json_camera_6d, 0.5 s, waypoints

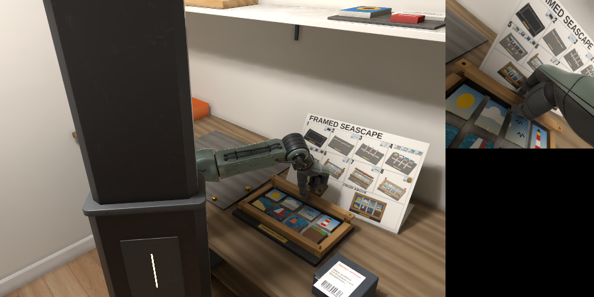R 296 155 1199, 4 89 46, 75 -33 57, 7, tips 20 39 149, 22 75 150, 8 54 75, -13 52 67. Base. Camera 782, -3 -88 -47
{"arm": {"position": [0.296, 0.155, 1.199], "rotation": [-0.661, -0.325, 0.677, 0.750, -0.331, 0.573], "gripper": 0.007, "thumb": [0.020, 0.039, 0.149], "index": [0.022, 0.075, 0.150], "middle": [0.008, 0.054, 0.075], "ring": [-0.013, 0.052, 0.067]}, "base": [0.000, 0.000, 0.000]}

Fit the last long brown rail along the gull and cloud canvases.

{"arm": {"position": [0.298, 0.159, 1.201], "rotation": [-0.660, -0.316, 0.682, 0.750, -0.335, 0.570], "gripper": 0.000, "thumb": [0.022, 0.049, 0.146], "index": [0.022, 0.065, 0.148], "middle": [0.008, 0.054, 0.075], "ring": [-0.013, 0.052, 0.067]}, "base": [0.000, 0.000, 0.000]}
